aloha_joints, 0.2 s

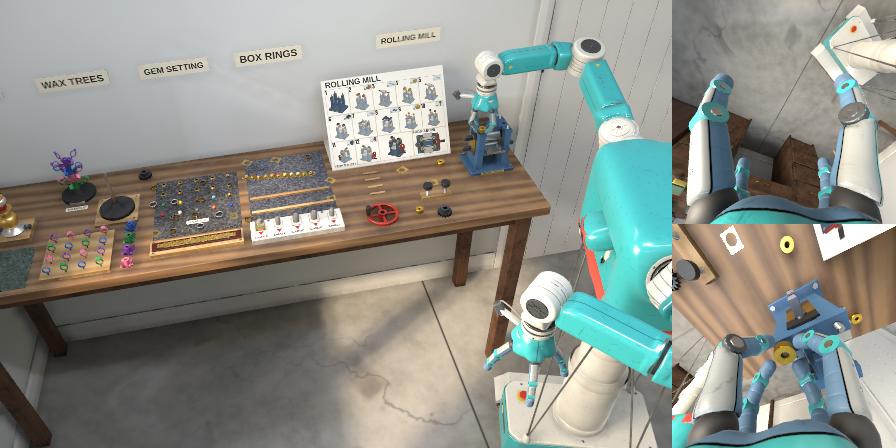R joints 75 103 -69 103 -73 90 -18, 381 -513 175, -2 0 -100, -81 -58 1, 32, tips 0 -23 123, 22 0 123, 0 22 123, -22 0 123. L joints 124 104 -109 117 -68 92 -57, 348 431 227, 1 0 -100, 0 -100 0, 126, tips 0 73 123, 73 0 123, 0 -73 123, -73 0 123. Torso joints 417. Base. Camera 579 1159 1252, 13 -73 -67, -99 -13 -5
[2.161, 1.818, -1.894, 2.049, -1.188, 1.602, -0.992, 1.00, 0.000, 0.073, 0.123, 0.073, 0.000, 0.123, 0.000, -0.073, 0.123, -0.073, 0.000, 0.123, 1.314, 1.796, -1.212, 1.792, -1.282, 1.571, -0.311, 0.25, 0.000, -0.023, 0.123, 0.022, 0.000, 0.123, 0.000, 0.022, 0.123, -0.022, 0.000, 0.123, 0.417, 0.000, 0.000, 0.000]

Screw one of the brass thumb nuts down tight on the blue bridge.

[2.162, 1.818, -1.894, 2.049, -1.188, 1.602, -0.992, 1.00, 0.000, 0.073, 0.123, 0.073, 0.000, 0.123, 0.000, -0.073, 0.123, -0.073, 0.000, 0.123, 1.288, 1.797, -1.184, 1.791, -1.285, 1.571, -0.783, 0.25, 0.000, -0.023, 0.123, 0.022, 0.000, 0.123, 0.000, 0.022, 0.123, -0.022, 0.000, 0.123, 0.417, 0.000, 0.000, 0.000]
